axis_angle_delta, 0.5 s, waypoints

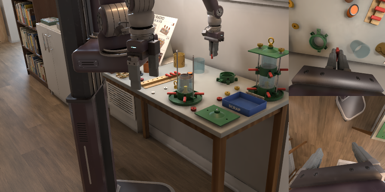R 190 -394 332, 0 0 -100, 34 94 0, 94. L 404 453 134, -1 0 -100, -72 70 1, 11. Base. Camera 359 -1265 686, -18 89 -42, 98 17 -6

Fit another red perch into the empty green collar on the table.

right position: 0.1 0.0 0.0
left position: 6.5 0.4 -6.0; rotation: 0.01 -0.01 1.00 45.0; gripper: 0.0
base: 0.0 0.0 0.0
